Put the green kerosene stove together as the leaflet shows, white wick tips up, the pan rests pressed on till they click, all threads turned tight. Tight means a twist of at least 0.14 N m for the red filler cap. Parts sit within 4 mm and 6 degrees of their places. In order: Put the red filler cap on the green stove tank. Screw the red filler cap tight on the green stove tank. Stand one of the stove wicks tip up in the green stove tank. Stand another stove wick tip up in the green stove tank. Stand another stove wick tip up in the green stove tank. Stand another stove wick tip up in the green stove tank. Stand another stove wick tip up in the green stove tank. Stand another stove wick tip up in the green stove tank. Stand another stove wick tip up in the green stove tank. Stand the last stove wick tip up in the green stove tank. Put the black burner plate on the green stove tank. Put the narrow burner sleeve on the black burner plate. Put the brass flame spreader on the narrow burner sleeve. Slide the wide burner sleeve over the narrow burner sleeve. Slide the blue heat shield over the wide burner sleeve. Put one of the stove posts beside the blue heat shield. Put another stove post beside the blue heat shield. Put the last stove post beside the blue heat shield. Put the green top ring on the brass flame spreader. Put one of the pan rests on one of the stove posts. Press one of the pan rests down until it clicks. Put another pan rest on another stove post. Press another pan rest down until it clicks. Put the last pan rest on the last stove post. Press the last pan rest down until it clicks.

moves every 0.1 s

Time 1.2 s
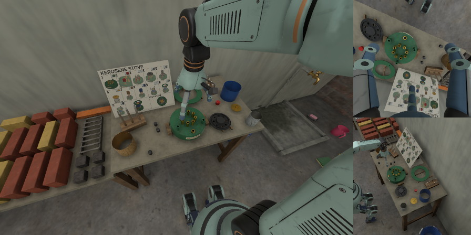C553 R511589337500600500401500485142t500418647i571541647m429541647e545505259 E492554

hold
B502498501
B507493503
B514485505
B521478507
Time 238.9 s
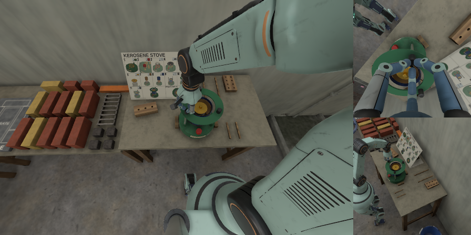C562 R510620327500600500467500595009t500489647i511506647m487507647e542504265 E500562

Rt500505500i495497500m504497500
Rt500505500i495497500m505498500
R500501500i495498500m505498500
R500503500i496498499m505497500
R500506500t500503498i496497497m503498498
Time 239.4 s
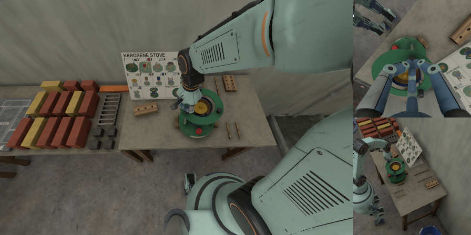C562 R510620327500600500467500595000t500493648i507504648m492505648e542504265 E500562

R500509500t500506497i492495495m505496496
R500512500m506497496
R500514500t500509496i490494495m508496495
R500516500
R500517500
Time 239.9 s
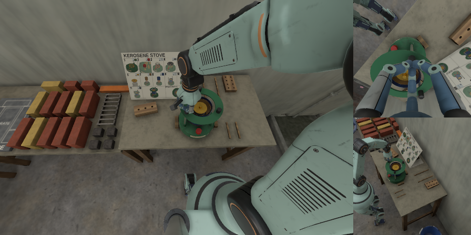C562 R510621328499600501467499595000t500494647i506505647m493504646e542504267 E500562

Rm508495496
hold
hold
R500517500
R500519500
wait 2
R501513500
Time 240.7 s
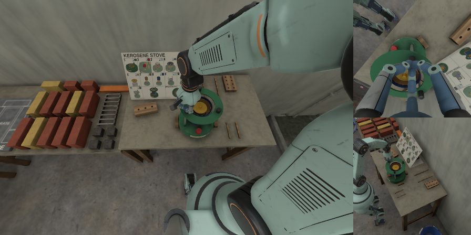C562 R510621328499600501468499595000t500494647i504504646m493504646e541505267 E500562

R501505500t500507497i493494497m507496497
R500493501t500494501i505501501m495503501
R502480501t500468502i528515503m474516503
R512470502t500454500i543524500m460524500
R524467504t500461498i540522499m463522499
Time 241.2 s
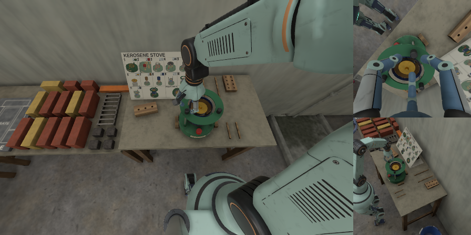C562 R514612328500600500467500595064t500458649i533520649m466520649e544503261 E500562

R536473507t500476497
R544481509
R547487510
R548490511
R549493511t500499500
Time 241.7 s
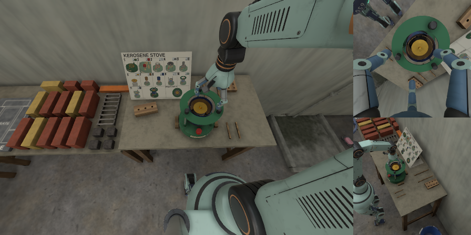C562 R535603332499600500468500595099t500443647i550529647m450529646e549501255 E500562

R550496510
R549497510
R549498511
R548499510
R542500509501500499500
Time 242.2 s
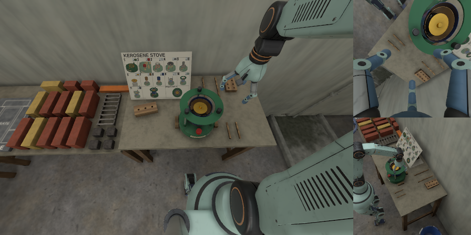C562 R564601338499600500467500595100t500442647i551529647m450529646e552502259 E500562

R531501507
R519500504
R509500502
hold
hold
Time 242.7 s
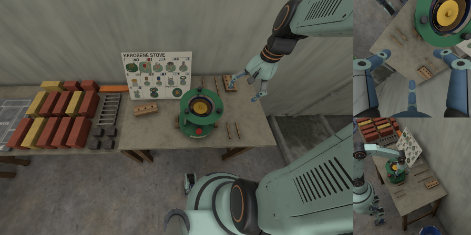C562 R571601340500600501468499595100t500442647i551529647m450529646e554503261 E500562

hold
hold
hold
hold
hold
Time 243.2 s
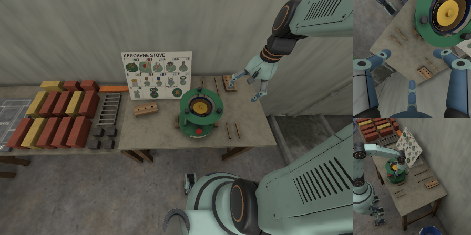C562 R571601340500600501468499595100t500442647i551529647m450529646e554503261 E500562

hold
hold
hold
hold
hold
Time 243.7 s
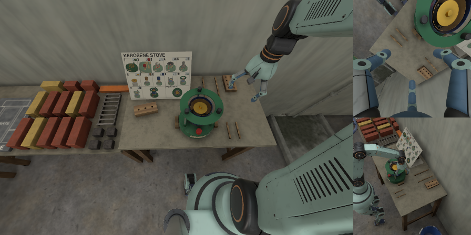C562 R571601340500600501468499595100t500442647i551529647m450529646e554503261 E500562

done
